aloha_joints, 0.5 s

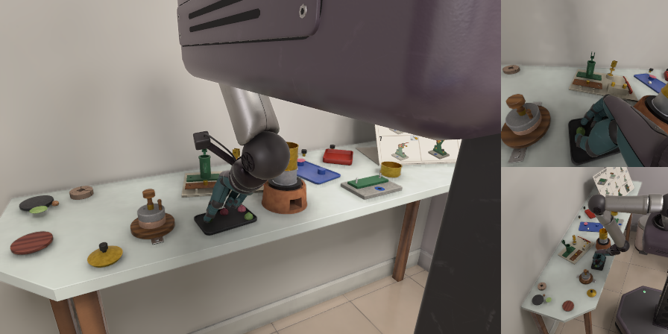R joints -14 90 -5 115 2 -72 50, 420 76 26, 23 44 -87, 90 -43 3, 9, tips 15 30 124, 15 64 125, 7 43 74, -10 40 66, -21 39 60. Torso joints 879. Base. Camera -145 239 352, 85 -39 -36, -42 -91 0
[-0.238, 1.578, -0.082, 2.000, 0.034, -1.256, 0.871, 0.09, 0.015, 0.030, 0.124, 0.015, 0.064, 0.125, 0.007, 0.043, 0.074, -0.010, 0.040, 0.066, -0.021, 0.039, 0.060, 0.879, 0.000, 0.000, 0.000]

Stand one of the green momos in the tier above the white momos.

[-0.238, 1.580, -0.083, 1.998, 0.034, -1.256, 0.871, 0.00, 0.015, 0.036, 0.124, 0.016, 0.058, 0.125, 0.007, 0.043, 0.074, -0.010, 0.040, 0.066, -0.021, 0.039, 0.060, 0.879, 0.000, 0.000, 0.000]
